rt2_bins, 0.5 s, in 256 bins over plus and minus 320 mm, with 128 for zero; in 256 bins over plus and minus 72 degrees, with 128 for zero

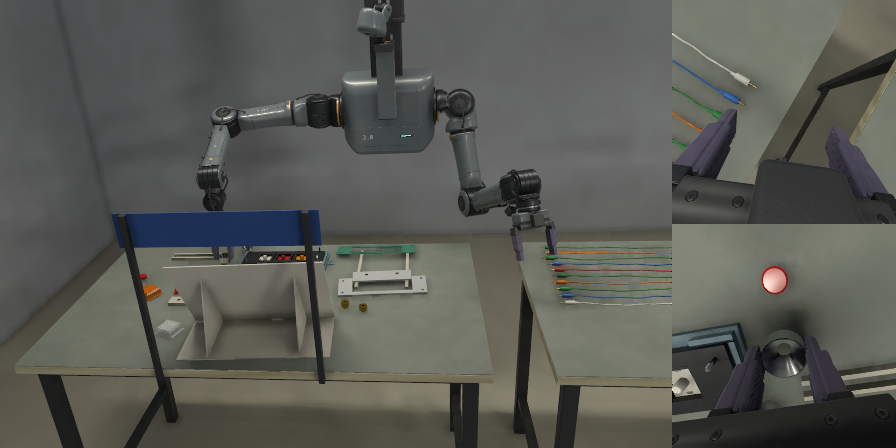R 353 -574 53, 0 0 -100, 0 -100 0, 43. L 553 435 150, 39 15 -91, 34 -94 0, 94. Base. Camera 2129 104 958, -90 -14 -40, -12 99 -7

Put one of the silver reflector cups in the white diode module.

0 119 168 144 128 128 128 165 128 128 128 128 128 128 0 128 128 128
